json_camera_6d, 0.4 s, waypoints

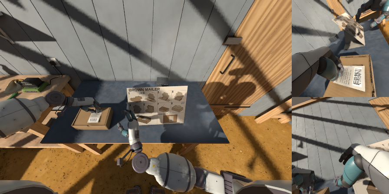R -146 134 597, -68 -33 66, 39 -92 -7, 62, tips 21 17 153, 30 99 155, 6 99 155. L -381 107 739, 16 64 75, -81 52 -27, 0, tips 21 -54 152, 30 -66 155, 6 -62 153. Base. Head 0 49. Camera 1518, 0 -66 -75
{"right": {"position": [-0.146, 0.134, 0.597], "rotation": [-0.627, -0.210, -0.751, 0.387, -0.920, -0.066], "gripper": 0.062, "thumb": [0.021, 0.017, 0.153], "index": [0.030, 0.099, 0.155], "middle": [0.006, 0.099, 0.155]}, "left": {"position": [-0.381, 0.107, 0.739], "rotation": [0.564, 0.565, -0.602, -0.810, 0.520, -0.271], "gripper": 0.000, "thumb": [0.021, -0.054, 0.152], "index": [0.030, -0.066, 0.155], "middle": [0.006, -0.062, 0.153]}, "base": [0.000, 0.000, 0.000], "head": [-0.002, 0.849]}

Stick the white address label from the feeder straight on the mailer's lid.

{"right": {"position": [-0.146, 0.135, 0.597], "rotation": [-0.627, -0.211, -0.750, 0.387, -0.920, -0.065], "gripper": 0.062, "thumb": [0.021, 0.017, 0.153], "index": [0.030, 0.099, 0.155], "middle": [0.006, 0.098, 0.155]}, "left": {"position": [-0.382, 0.111, 0.743], "rotation": [0.564, 0.563, -0.604, -0.810, 0.519, -0.273], "gripper": 0.000, "thumb": [0.023, -0.068, 0.147], "index": [0.029, -0.055, 0.151], "middle": [0.006, -0.060, 0.152]}, "base": [0.000, 0.000, 0.000], "head": [0.001, 0.848]}
